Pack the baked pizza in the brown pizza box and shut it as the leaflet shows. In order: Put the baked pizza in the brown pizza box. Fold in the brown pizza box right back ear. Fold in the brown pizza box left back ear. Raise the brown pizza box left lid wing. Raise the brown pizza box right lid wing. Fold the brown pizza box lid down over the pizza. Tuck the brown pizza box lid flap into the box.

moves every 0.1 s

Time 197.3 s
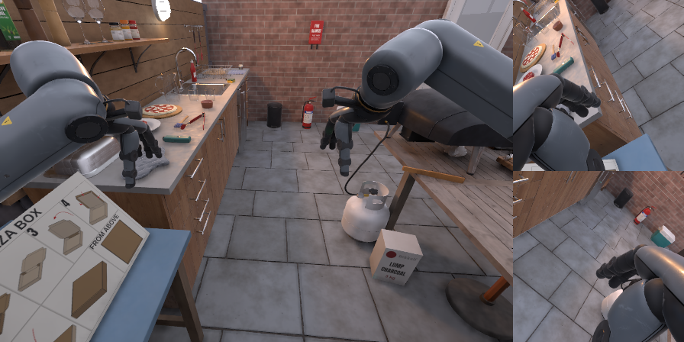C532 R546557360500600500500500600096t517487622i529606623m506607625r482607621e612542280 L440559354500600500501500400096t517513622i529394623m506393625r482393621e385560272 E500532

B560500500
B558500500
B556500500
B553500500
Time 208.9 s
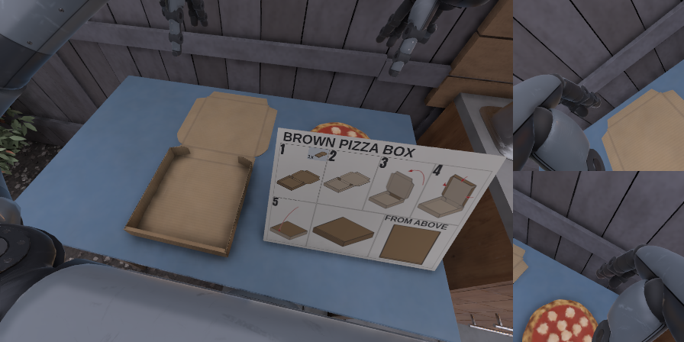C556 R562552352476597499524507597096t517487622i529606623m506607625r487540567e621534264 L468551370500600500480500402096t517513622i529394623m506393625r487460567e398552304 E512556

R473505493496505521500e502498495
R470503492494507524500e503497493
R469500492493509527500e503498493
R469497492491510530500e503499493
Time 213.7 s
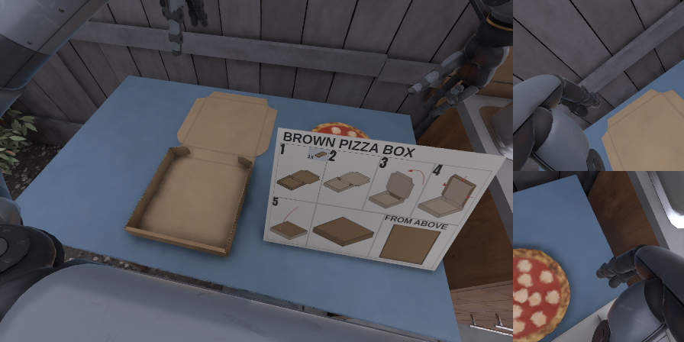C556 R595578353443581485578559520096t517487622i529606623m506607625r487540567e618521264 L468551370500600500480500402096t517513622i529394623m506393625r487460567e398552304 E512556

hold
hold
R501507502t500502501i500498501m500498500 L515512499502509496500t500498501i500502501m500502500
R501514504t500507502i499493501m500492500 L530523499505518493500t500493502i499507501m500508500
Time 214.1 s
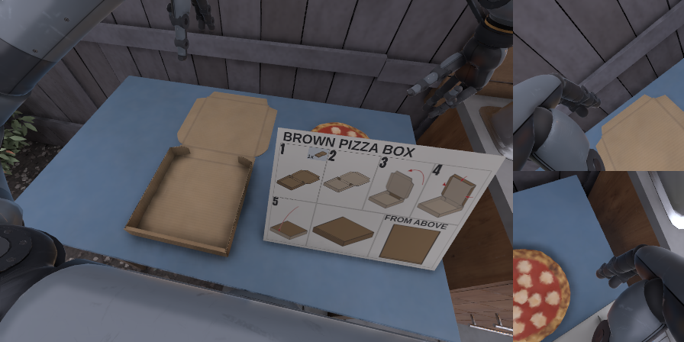C556 R595580354443581485578559521096t517488622i529605624m506606625r487540567e618521265 L473555370504600502471504404096t517512622i529395624m506394625r487460567e398554304 E512556

R501517505t500511502i499489501m500488500 L536528500506521492500t500489502i499511501m500512500
R502516506t500510501i499488500m500488500 L536528499506522491500t500490501i499512500m500512500
R502516506t500512500i499489500m500488500 L536528499506521491500t500488500i499511500m500512500
R502516505t500510500i499488500m500488500 L535528499506521491500t500490500i499512500m500512500
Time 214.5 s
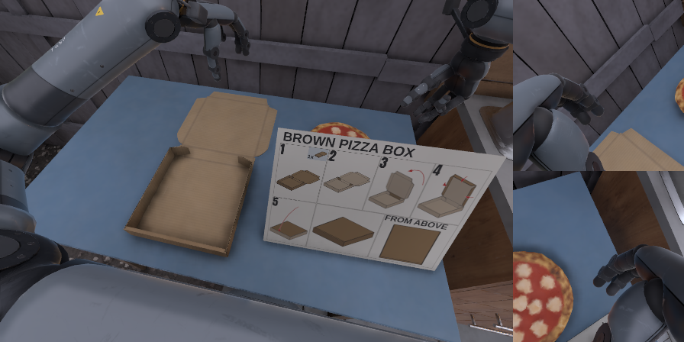C556 R596588356443581485578559520072t517502624i528590625m506591625r487540567e618524267 L489567370518598508443517419072t517498624i528410625m506409625r487460567e399565302 E512556

R501516505t500510500i499487500m500488500 L535528499506521491500t500490500i499513500m500512500
R501516505t500512500i499490500m500489500 L535529500506521491500t500488500i499510500m500511500
R502516505t500504500i500499500m500499500r500500499 L536528500506522491500t500496500i500501500m500501500
R502515505t500499500i500499500m500499500 L536528500506522491500t500501500i500501500m500501500
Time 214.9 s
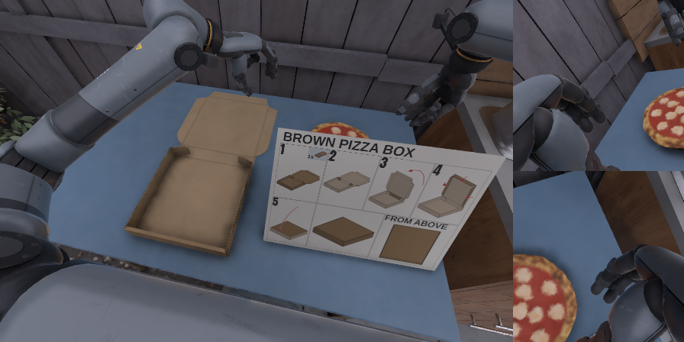C556 R596594359443581485578559521053t517512624i527580625m506581625r487540567e617527270 L505579370533594508423532444052t517488624i527420625m506419625r487460567e404576302 E512556

R502516505t500502500i500498500m500498500 L535528500506521491500t500498500i500502500m500502500
R501516505m500496500 L535528500506521491500
R501516505i500498500r500500501 L536528500506521491500i500502500
R502516505t500501500m500499500 L535528500506521491500t500499500
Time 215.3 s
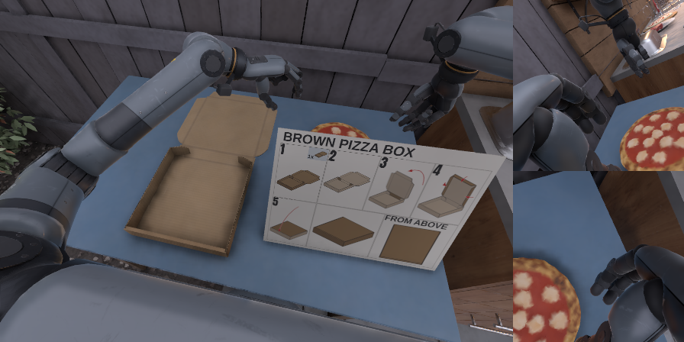C556 R597602361443581485578559520048t517513624i526578625m506578625r487540567e616530273 L521591370547588503415546474048t517487624i526422625m506421625r487460567e414584305 E512556

R502516505t500505500i500497500m500497500r500500499 L535528501506521492500t500495500i500503500m500503500r500500499
R502516505t500502500i500500499m500499500r500499500 L535528502506520492500t500498500i500500499m500501500r500500499
R501516505t500503500i500499500m500499500r500500499 L531528502505518493500t500497500i500501500m500502500
R501515506t499500500i500502500m500501500r500500501 L526529503504515494500t500501500i500498500m500499500r500500501
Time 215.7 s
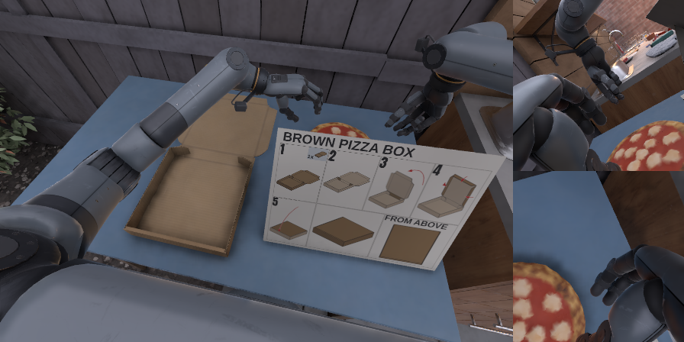C556 R598608363443581485578559521044t517516624i526577624m506577625r487540566e615534275 L535602370556583495417556500044t517484624i526423624m506423625r487460566e431589309 E512556

R501515505 L518530505503510496500r500500501
R501514505t500499500m500501500 L510530506502505498500
R500508503 L504518504
L500506501501500500500
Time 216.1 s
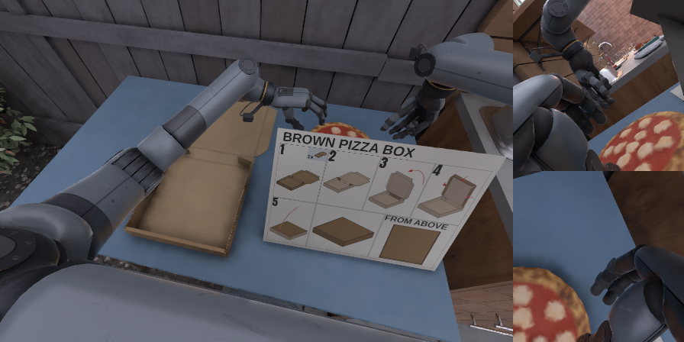C556 R598614365443581485578559520046t517516624i526578625m506578625r487540567e613537278 L540614372559581492420559510046t517485624i526422625m506422625r487460567e441590310 E512556

R500500499
hold
hold
hold
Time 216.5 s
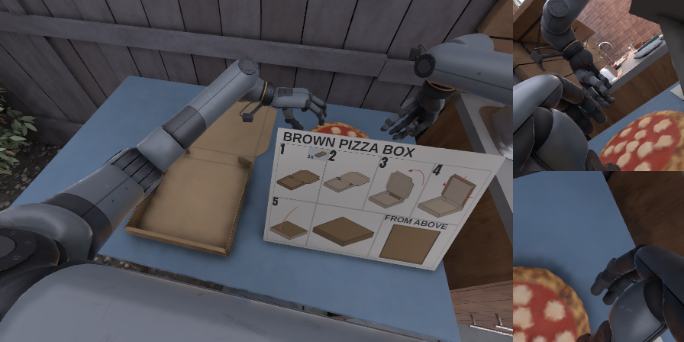C556 R598614365443581485578559520046t517515624i526578625m506578625r487540567e613537278 L540614372558581492420559510046t517485624i526422625m506422625r487460567e441590310 E512556

R500499500 L500500501
hold
hold
hold
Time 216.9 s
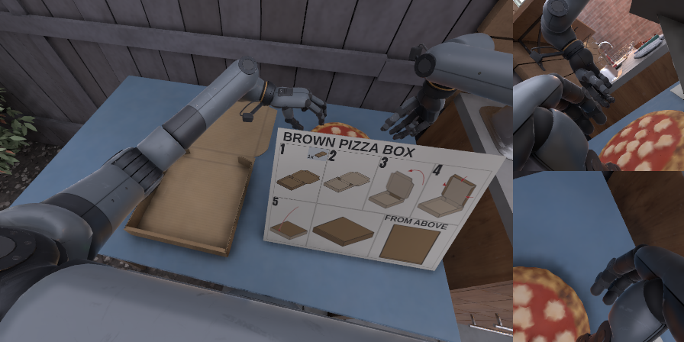C556 R598614365443581485578559521046t517515624i526578625m506578625r487540567e613537278 L540614372558581492420559510046t517485624i526422625m506422625r487460567e441590311 E512556

hold
Re497491502
Re495486503
Re494485504
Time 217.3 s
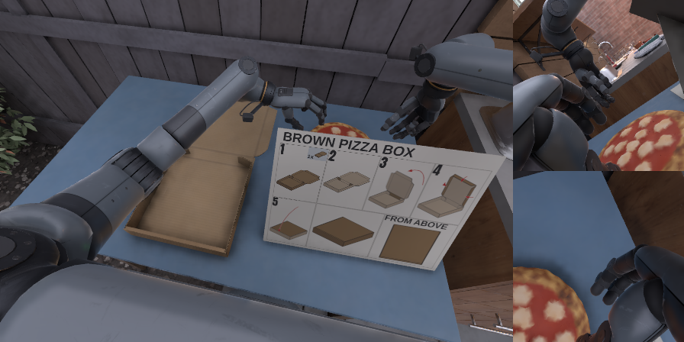C556 R598614365443581485578559521046t517515624i526578625m506578625r487540567e612534279 L540614372558581492420559510046t517485624i526422625m506422625r487460567e441590311 E512556

Re494488505
hold
L500500500
hold
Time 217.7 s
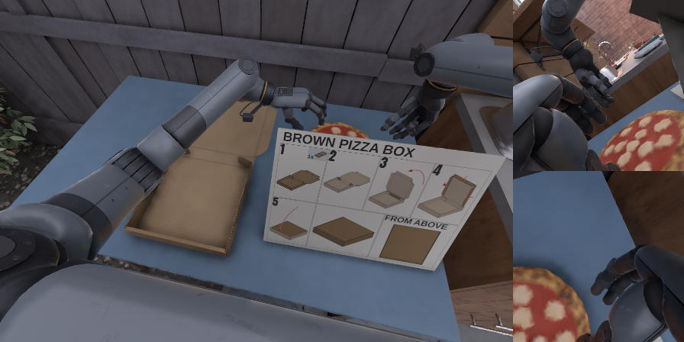C556 R598614365443581485578559521046t517515624i526578625m506578625r487540567e611531280 L540614372558581492420559510046t517485624i526422625m506422625r487460567e441590310 E512556

hold
hold
R500520501 L498520501
R500539502 L496539502
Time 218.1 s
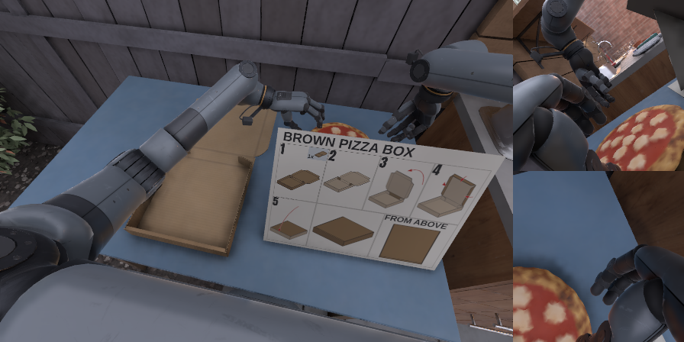C556 R598620366443581485578559521046t517515624i526578625m506578625r487540567e610533281 L540620373558581492420559510046t517485624i526422625m506422625r487460567e442591311 E512556

R499543502 L499542502
R497537501e494517509 L502536501
R496530499e494513508 L503529499
R497524499 L503523499
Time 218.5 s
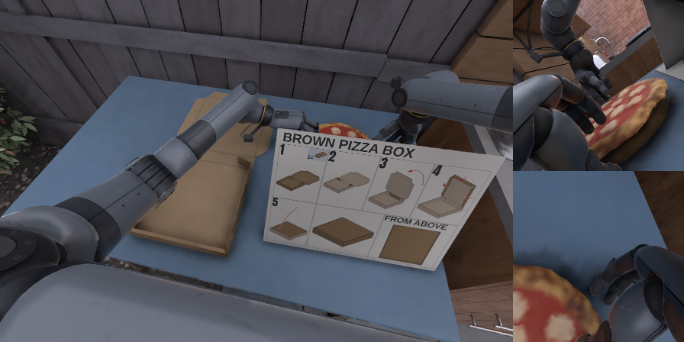C556 R597635366443581485578559521046t517515624i526578625m506578625r487540567e608541284 L540635373559581492420559510046t517485624i526422625m506422625r487460567e448594308 E512556

R498519499 L502519499
R498516500 L501516500
R499511500 L500512500t499502500
Rm500503501 L502511500t499505500
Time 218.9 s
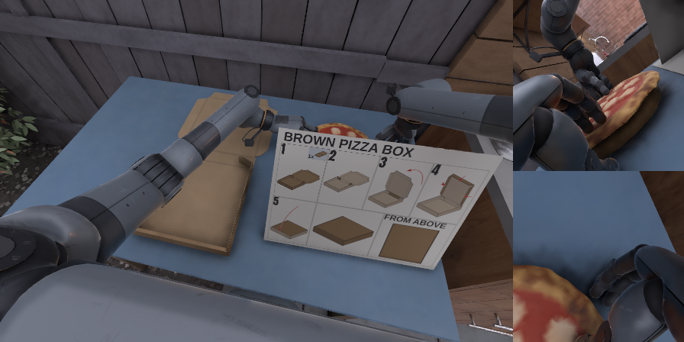C556 R598639367444582486579557521044t517515624i526575624m506575624r487540567e607545287 L541639374559581493420559511040t517478623i526421625m506422625r487460567e452593310 E512556

Ri500504501 Lt500508501i500501500
Ri500505501m500505501 Lt500510501
R497508500t500501499i501506501 L502507500t499511501
R495502500i501507501m500506501 L504502500t499513501
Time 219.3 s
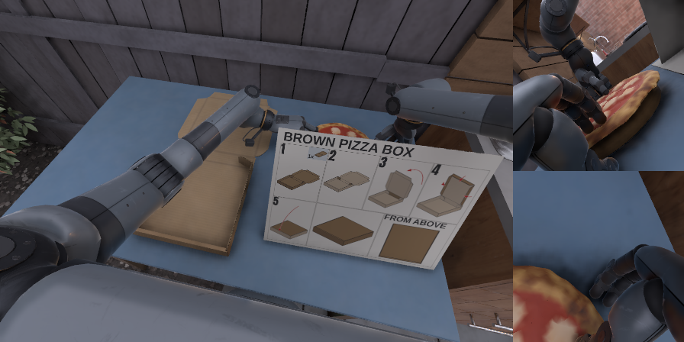C556 R597638367445582486579557521044t517515624i526575624m506576624r487540567e607544287 L541639374558581493420559511041t517479623i526422625m506422625r487460567e452593310 E512556

R492497500i501508501m500507501 L507496500t499513501
R489495501m500505501 L510494499t500512501
R488495501m500502500 L511495498t499509501
R487496502t500500501m500498500 L512497498t499505500
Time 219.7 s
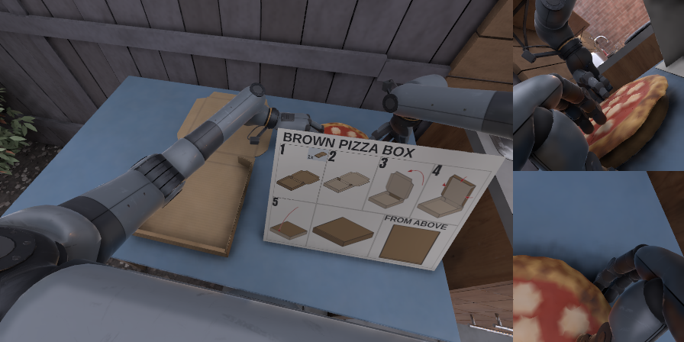C556 R592636366443581485579558520049t517516623i527582625m506582625r487540567e607542285 L545636372558581492420559510053t516492624i526422625m506422625r487460567e452593309 E512556

R488498502i500498500m500497500 L512499498t500501500
R492500501i500496500m500497500 L508500499t500498500
Lt500496500
Ri499494500 L500500500t500495500
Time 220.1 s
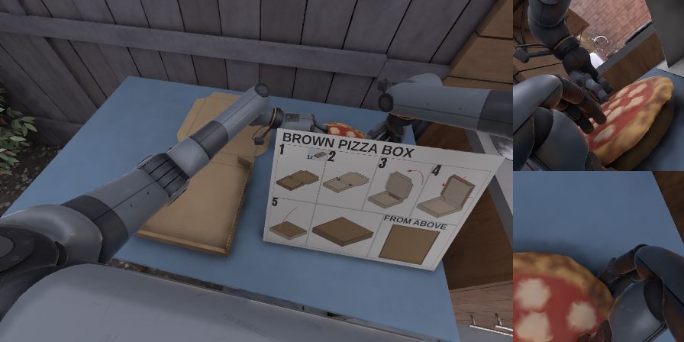C556 R590636367443581485578559520048t517516624i527582625m506579625r487540567e606542286 L547636372558581492420559510051t516490624i526422625m506422625r487460567e454593309 E512556

Ri499494499 Lt500494500
hold
Ri499494499
Lt501496500
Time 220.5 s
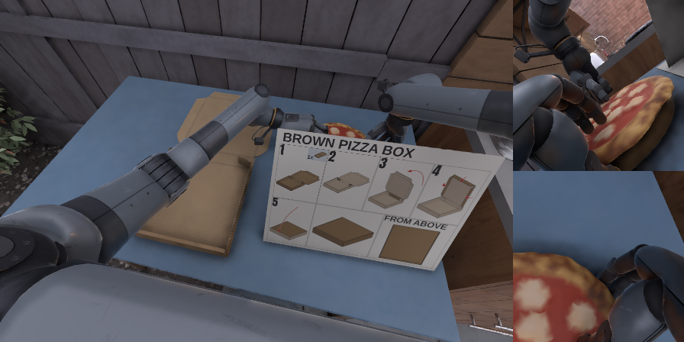C556 R590637366443581485578559520047t517516624i527580625m506578625r487540567e606542286 L547636372558581492420559510048t516487624i526422625m506422625r487460567e454593309 E512556

Ri499494499 L500499499
Lt501495499
Ri499494499
hold
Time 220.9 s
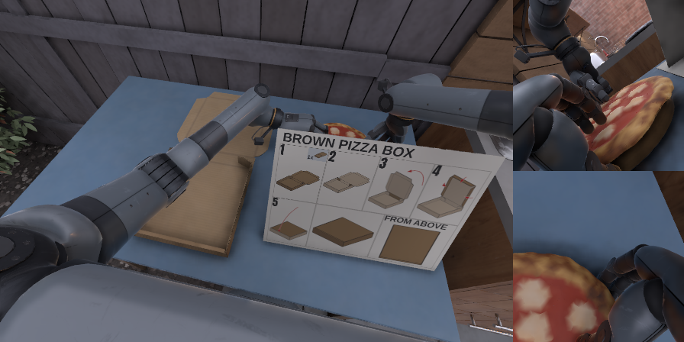C556 R590637366443581485578559520047t517516624i526579624m506578625r487540567e606542286 L547636372558581492420559510047t517486623i526422625m506422625r487460567e454593309 E512556

Ri499494500 Lt500496499
R499498499t500505499i500499500m500494499 L499498500t500499500i500505500m500505500
R500496499i500500501m500494500 L496496500
R501493499t500505500 L495494500t500500501i500505500m500505500e491500502
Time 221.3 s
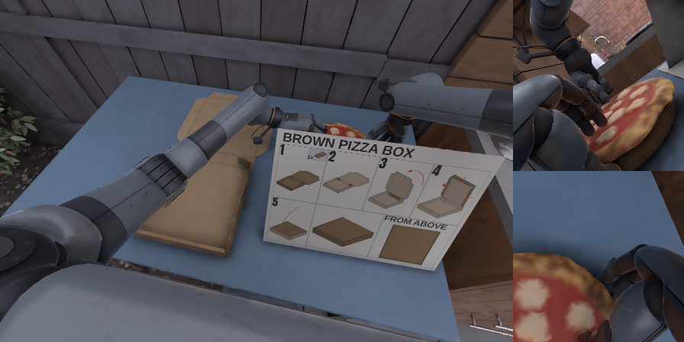C556 R590636366443581485578559520041t517520623i527580625m506573625r487540567e606542286 L546635372558581492420559510042t517485623i526426625m506426625r487460567e453593309 E512556

R501490499t500504500m500495500e501492499 L496493500i500505500m500505500
R500489499m500495500 L498492500t500501500i500505500m500505500
R499489500t500504500m500494500 L501493499i500505500m500505500
R497492500i500500499m500499500 L503494499i500505500m500505500
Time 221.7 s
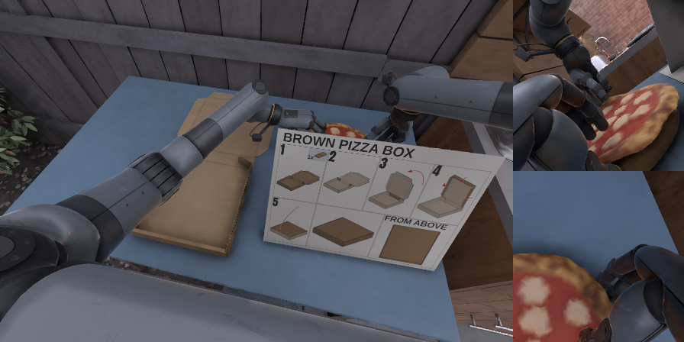C556 R590631366443581485578559521034t517523623i526579625m506568625r487540567e607539285 L546632372558581492420559510037t517486624i525432625m506432625r487460567e451592309 E512556

R496493500t500503500m500501500 L504495500i500505500m500505500
R496494500t500503500 L504496500i500505500m500505500
R496494501t500504500 L504497499i500505500m500505500
R496495501 L504497499i500505500m500505500
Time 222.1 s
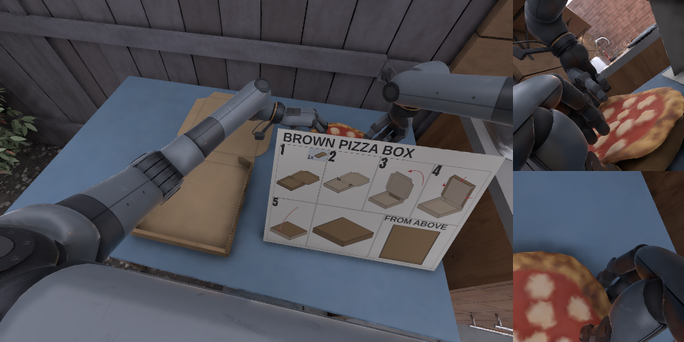C556 R588628366443581485578559521031t517527624i526579624m506570625r487540567e607537285 L548630372558581492420559510031t517486623i525438625m506438625r487460567e451592310 E512556

R496496500t500503500 L503497500i500505500m500505500
R498497500t500503500 L502497500i500505500m500505500
R499496500 Li500505500m500505500
R500496500t499503500 L500499499i500505500m500505500
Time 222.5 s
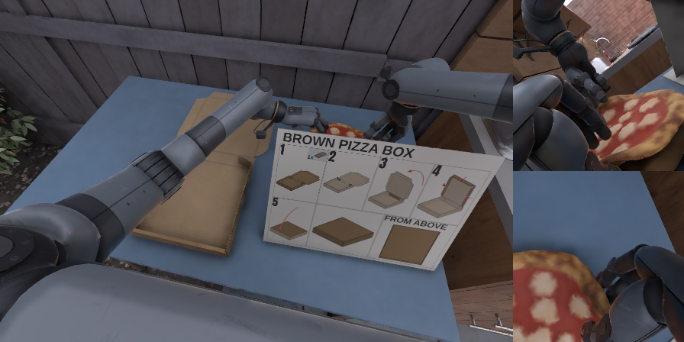C556 R587627367443581485578559521028t517530624i526579624m506570625r487540567e607537285 L549629372558581492420559510026t517486623i524444625m506444625r487460567e452592310 E512556

R500498500t499503500 Li499506500m500506500
Rt500503500 Li499506500m500506500
Rt500503500 Li499506499m500506499
Rt500503500 Lt500493500i500502499m500501499
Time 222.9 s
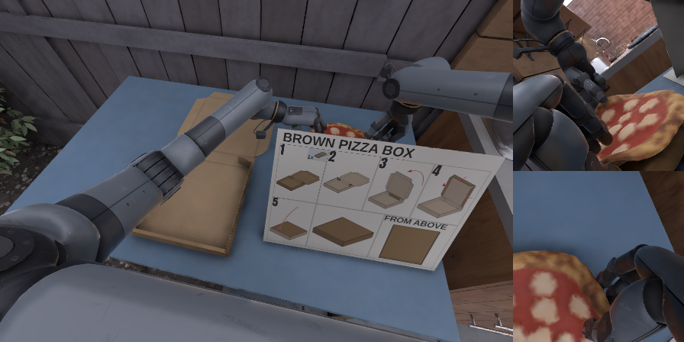C556 R587627367443581485578559521024t517534624i526579624m506570625r487540567e607536285 L549629371558581492420559510019t517486623i524450625m506451625r487460567e451592310 E512556

Rt500503500 Lt500488499i500503498m500502498r500500498
Rt500503500 L500499500t500491500i500501499m500502500r500500499
Rt500503500 Lt500491500i500501500r500500501
Rt500503500 Lt500493501r500500501
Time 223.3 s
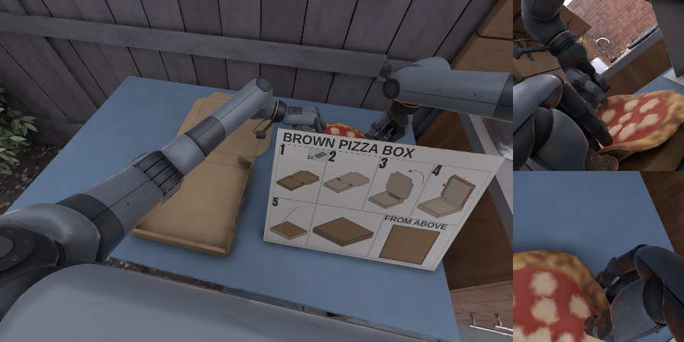C556 R587627367443581485578559521021t517537624i526579624m506570625r487540567e607536285 L549629371558581492420559510006t517475623i524452624m506452624r487460567e451592310 E512556

Rt500503500 Lt500492500
R500498500t500503500 L500499500t500492500i500501500
R500497500t500503500 L500497500t500491500
R500497500t500503500 L500497500t500492500
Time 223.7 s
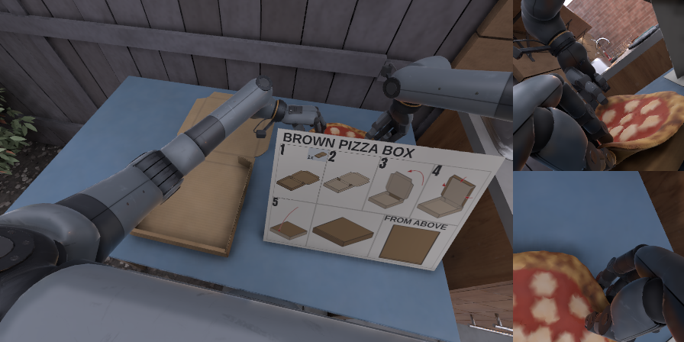C556 R587626367443581485578559521018t517541624i526579624m506570625r487540567e607536284 L549628371558581492420559510001t517469624i524451625m506452625r487460567e451592310 E512556

R500497499t500504500 L500498500t500491500
Lt501493498m500503499
Rt500504500 L500499500t501489497i500504499m500505498r500500498
Rt500502499i500498500m500498499r500500499 Lt502485495i499507497m500507496r500500497
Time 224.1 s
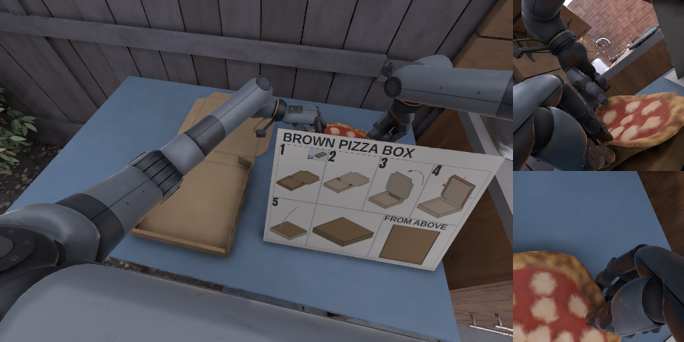C556 R587625366443581485578559521014t517544624i526579624m506570625r487540567e607536284 L549628372558581492420559510000t517466624i524450625m506451626r487460566e451592310 E512556

Rt501505498i500496500m500495499r500500498
Rt500502500i500495500m500495500r500500499 Lr500500497
Ri500496500m500496500r500500501 Lr500500497
Ri500496500m500496500r500500501
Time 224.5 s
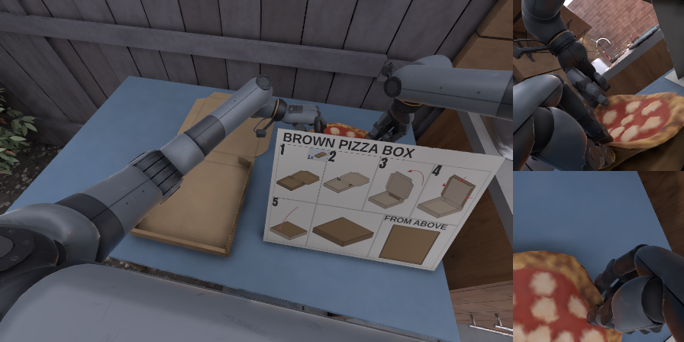C556 R587625366443581485578559521007t517546624i526574624m506565625r487540566e607536284 L549628372558581492420559510000t516467624i524452624m506452625r487460562e451592310 E512556

R499498500i500496500m500495500 Lr500500497
R499497500i500496500m500495500
R500497500i500496500m500495500 Lr500500497
R500497500i500496501m500494500 Lr500499497
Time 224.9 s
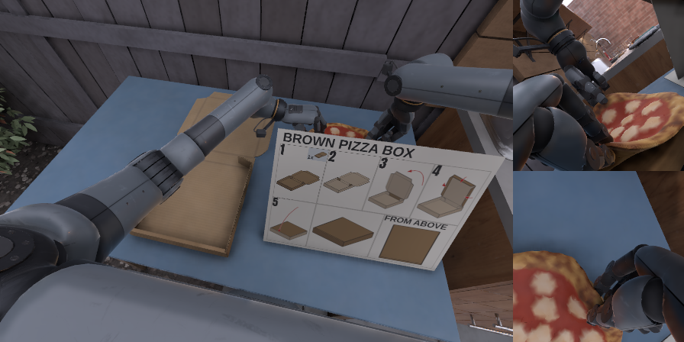C556 R587624366443581485578559521003t517546624i526570624m506561625r487540567e607535284 L549628372558581492420559510000t516467624i524452624m506452625r487460559e451592310 E512556

Ri500496500m500494499
Ri500495500m500493499
Ri499493500m500493499 Lr500499499
Rm500493499
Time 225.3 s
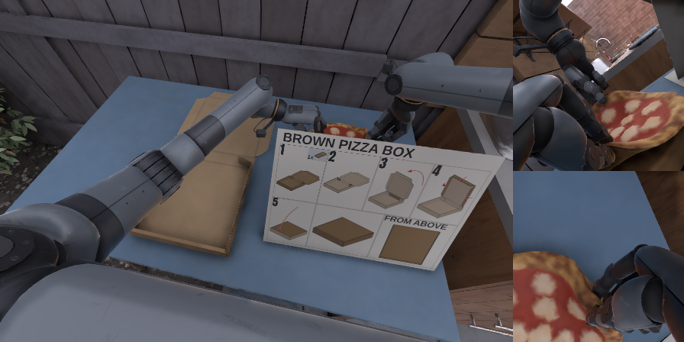C556 R587624367443581485578559521001t517544624i525565625m506557626r487540567e607535284 L549628372558581492420559510000t516467624i524452624m506452625r487458557e451592310 E512556

Rt500502500i499494500m500492499 Lr500499499
Ri499492499m500497498
Ri499492499 Lr500499500
Ri499493499
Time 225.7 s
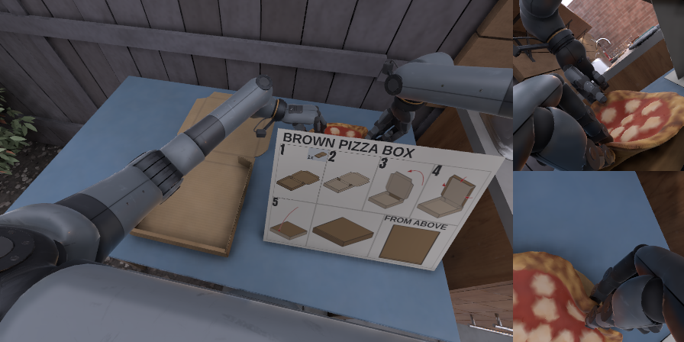C556 R587624367443581485578559521000t517542625i525559625m506556626r487540567e607535284 L549628372558581492420559510000t516467624i524452624m506452625r486457556e451592310 E512556

Ri499493500
Ri499493499
Ri499492499
Rt500506498
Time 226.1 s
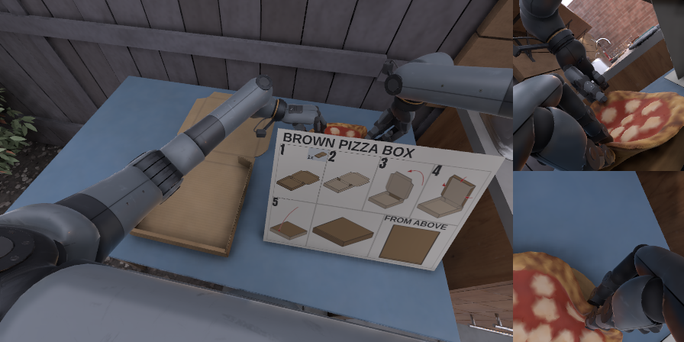C556 R587624367443581485578559521000t516541625i524556626m506556625r487540567e607535284 L549628372558581492420559510000t516467624i524452624m506452625r486457557e451592310 E512556

Rt501511497i499493498m500496498r500500499
Rt502515495i499491496m500494497r500500497
Rt502517495i499491496m500493497
Rr500500497
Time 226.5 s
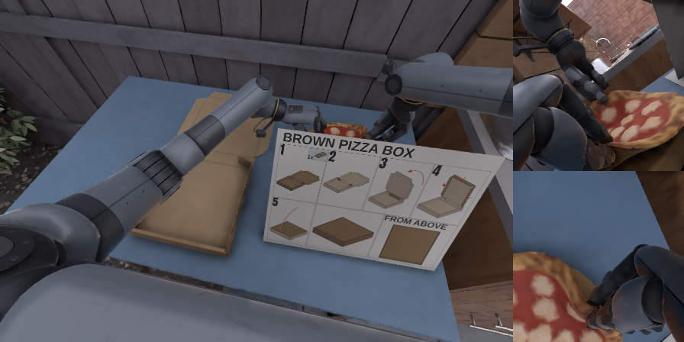C556 R587624367443581485578559521000t515542625i524556626m506556625r487540564e607535284 L549628372558581492420559510000t516467624i524452624m506452625r486457557e451592310 E512556

Rr500500497
R499500500499502499500r500500497 L501497499500500501500
R498501501495506497500r500500497 L503492499500500503500
R496501501491508494500r500500497 L505488499501500505500
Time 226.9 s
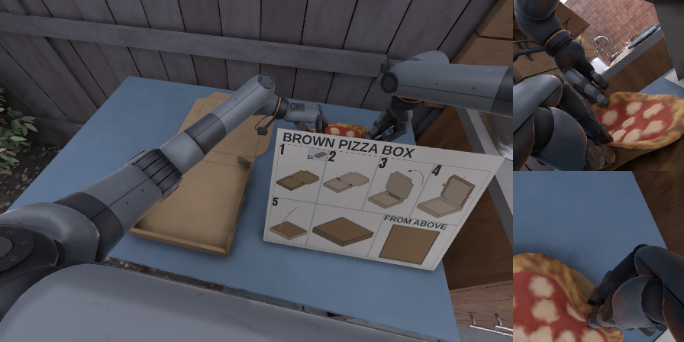C556 R587624367444581485580558515000t515542625i524556626m506556625r487540561e606536286 L549626371557582492419557510000t516467624i524452624m506452625r486457557e451591311 E512556

R495497501491509493500 L505489499501500506500
R494492501491509494500r500501497 L505489499501500505500
R495489501492508495500 L505489498501500505500
R496487501493506495500 L505487499500500504500
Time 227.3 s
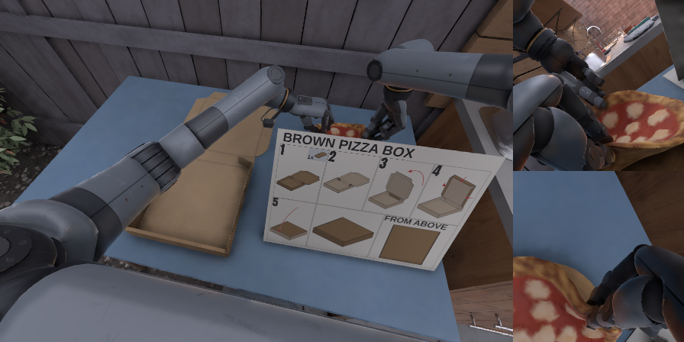C556 R585621367450584480586550495000t515542625i524556626m506556625r487541557e598536291 L552621371549587494414549511000t516467624i524452624m506452625r486457557e450588313 E512556

R497485501494505496500r500501499 L504485500500500503500
R497487500496504497500r500502499 L502486500501500502500
R498492500 L500492499
R500497500499500500500 L500497499
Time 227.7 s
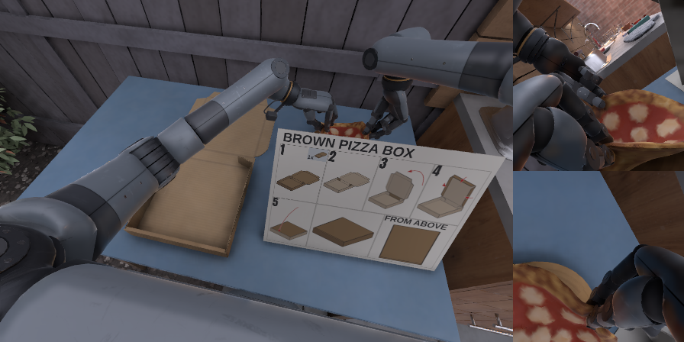C556 R584617367452585478588547488000t515542625i524556626m506556625r486543556e595535294 L553617371547588494413547511000t516467624i524452624m506452625r486457557e450586314 E512556

hold
hold
hold
R500498499 L500498499
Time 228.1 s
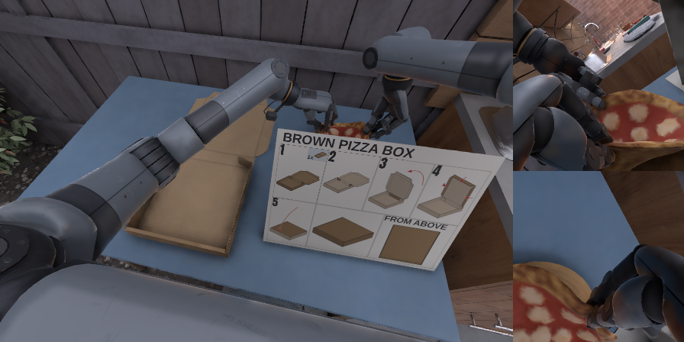C556 R584617367451584478587547488000t515542625i524556626m506556625r486543556e595535294 L553617371547588494413547511000t516467624i524452624m506452625r486457557e450586314 E512556

R500490499e500493499 L500489499
R500480500e500488498 L500481500
R500476500e500487498 L500476500
R500476499 L499476500
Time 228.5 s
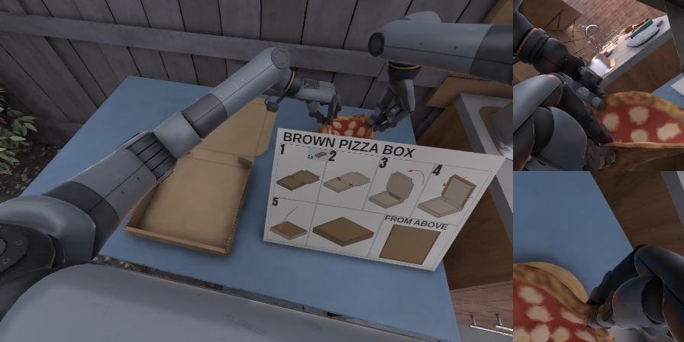C556 R584608367451585478587547488000t515542625i524556626m506556625r486543556e595530293 L553608371547588494413547511000t516467624i524452624m506452625r486457557e449584315 E512556

R499477499 L499476500
R500478500 L500478500
R500486500 L500487499
R500495500
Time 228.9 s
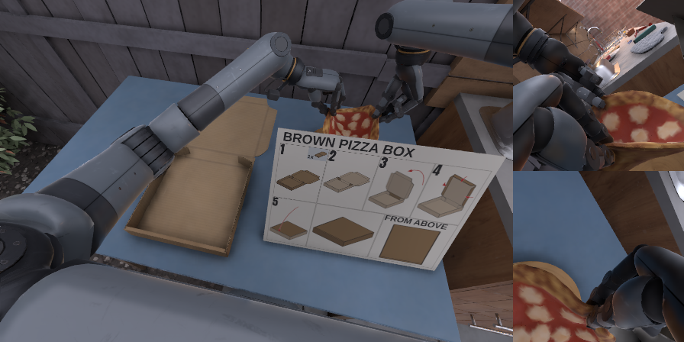C556 R584601367451585478587547488000t515542625i524556626m506556625r486543556e596527292 L553601371547588494413547511000t516467624i524452624m506452625r486457557e448582317 E512556

L500500500
hold
hold
hold
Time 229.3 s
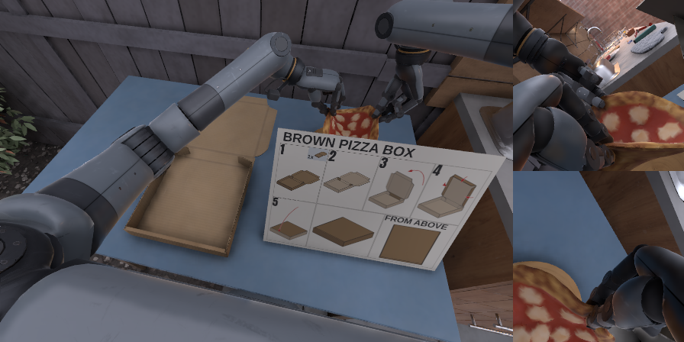C556 R584601367451584478587547488000t515542625i524556626m506556625r486543556e595527292 L553601371547588494413547511000t516467624i524452624m506452625r486457557e448582317 E512556

hold
hold
hold
hold
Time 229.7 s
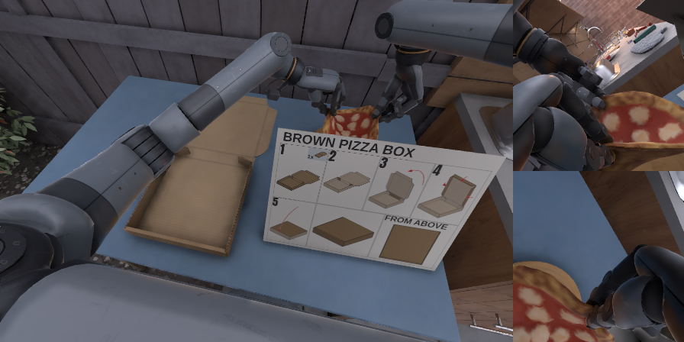C556 R584601367451584478587547488000t515542625i524556626m506556625r486543556e595527292 L553601371547588494413547511000t516467624i524452624m506452625r486457557e448582317 E512556

R500498499 L500498499e499495503
R500494499e499493500 L500494499e499491502
R500489500e499488500 L500489499500500500500e500488501
R499484500e499485500 L500484499e501485500
